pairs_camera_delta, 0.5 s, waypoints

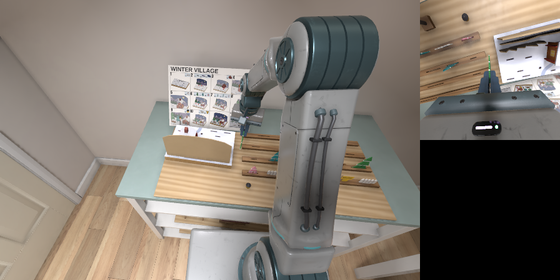R 136 -30 774, 0 64 77, -95 -23 19, 3. Base. Camera 1542, 0 -64 -77

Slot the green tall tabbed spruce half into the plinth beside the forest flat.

position x=-30 y=-5 z=+17 rotation rx=-0.1 ry=-28.4 rz=-34.0 grip=-3 | base forward=+0 left=+0 turn_left=+0.0
